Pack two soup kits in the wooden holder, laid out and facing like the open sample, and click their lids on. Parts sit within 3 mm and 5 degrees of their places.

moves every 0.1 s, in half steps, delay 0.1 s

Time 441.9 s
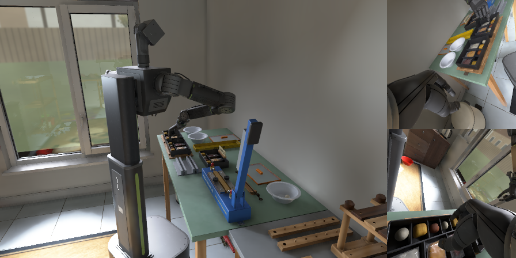C519 R466642620500600500414500550030t513510605i512568606m505536562r492534555l482533550e539571569 L418628725500600500403500526005t512474604i513448606m505464563r491466555l482467550e351551684

R509512448498454499500e515438513
R509512448498454499500e511462497
R508512450500454500500e510482482
R508512450500454500500e509498472
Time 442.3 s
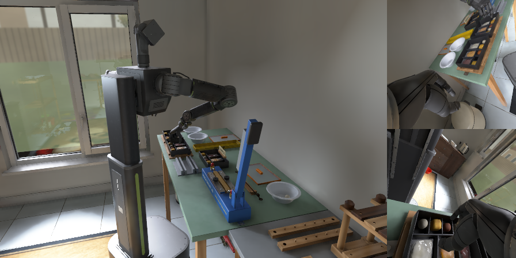C519 R469644612500600500404500527030t513510605i512568606m505536562r492534555l482533550e541563572 L418628725500600500403500526005t512474604i513448606m505464563r491466555l482467550e351551684

R507514454500458500500
R506526464498466499500
R503538473498476499500
R499542485
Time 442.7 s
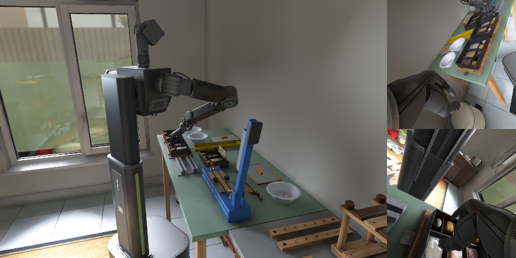C519 R471647606500600500400500505030t513510605i512568606m505536562r492534555l482533550e541563570 L418628725500600500403500526005t512474604i513448606m505464563r491466555l482467550e351551684

R496536492
R496526494
R497518495
hold
